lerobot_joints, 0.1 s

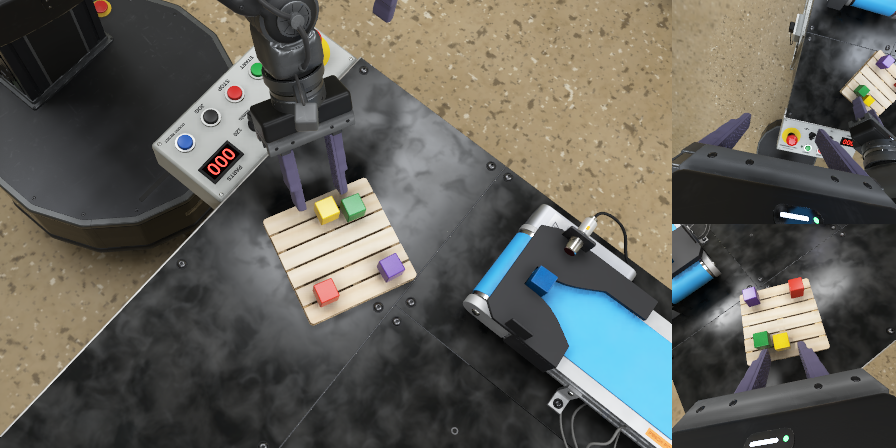R joints -31 46 -11 98 -59 38 93, 617 -66 44, 45 -21 -87, -43 -90 0, 47. L joints -31 32 -28 79 -6 75 8, 564 163 206, 0 0 -100, 0 -100 0, 110. Torso joints 537. Camera 797 -366 923, -14 30 -94, 77 63 8
{"right_j1.pos": -30.8, "right_j2.pos": 45.8, "right_j3.pos": -10.9, "right_j4.pos": 98.1, "right_j5.pos": -59.1, "right_j6.pos": 37.8, "right_j7.pos": 93.2, "right_grip.pos": 43, "left_j1.pos": -31.0, "left_j2.pos": 31.9, "left_j3.pos": -28.4, "left_j4.pos": 78.9, "left_j5.pos": -5.6, "left_j6.pos": 74.7, "left_j7.pos": 7.7, "left_grip.pos": 100, "t1.pos": 536.6}

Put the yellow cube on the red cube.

{"right_j1.pos": -30.8, "right_j2.pos": 47.1, "right_j3.pos": -11.6, "right_j4.pos": 97.4, "right_j5.pos": -60.0, "right_j6.pos": 37.0, "right_j7.pos": 94.0, "right_grip.pos": 38, "left_j1.pos": -31.1, "left_j2.pos": 31.9, "left_j3.pos": -28.4, "left_j4.pos": 78.9, "left_j5.pos": -5.6, "left_j6.pos": 74.7, "left_j7.pos": 7.7, "left_grip.pos": 100, "t1.pos": 536.6}
